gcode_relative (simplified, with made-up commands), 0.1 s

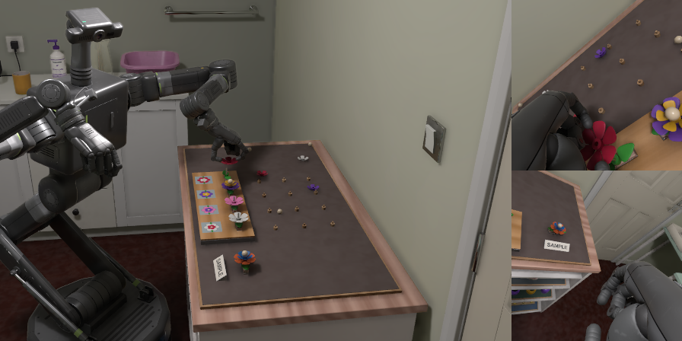R 400 -342 260, 0 1 -100, 100 0 0, 14, tips 17 27 106, 18 67 108, 6 43 74, -10 40 66, -21 39 60. L 451 195 93, 1 0 -100, -82 -57 -1, 27, tips 16 -18 107, 16 -77 108, 6 -43 69, -10 -41 62, -21 -40 56. Base. Camera 1296 -1310 893, -40 81 -43, 89 45 2

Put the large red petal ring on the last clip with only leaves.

T1 G91 G1 X0.0 Y0.0 Z0.0 A0.0 B0.0 C0.0 S13.6
T2 G91 G1 X-1.5 Y0.1 Z-2.1 A0.0 B0.0 C0.0 S23.0
